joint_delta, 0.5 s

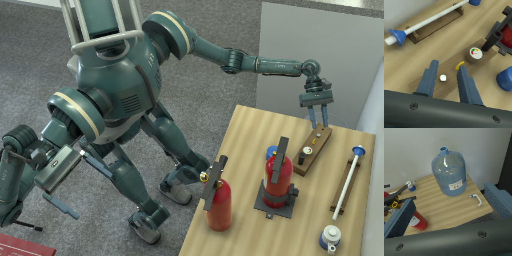R joints 0 72 66 136 90 -93 -152, 335 -381 487, 89 10 -44, 10 -99 -2, 110. L joints 27 36 5 67 -102 74 -65, 581 392 101, 57 -58 -58, -71 -71 0, 31. Torso joints 346. Base. Camera 860 -541 1321, -43 43 -80, 78 62 -9

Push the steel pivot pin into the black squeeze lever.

L491488499491491468497493 B500500500
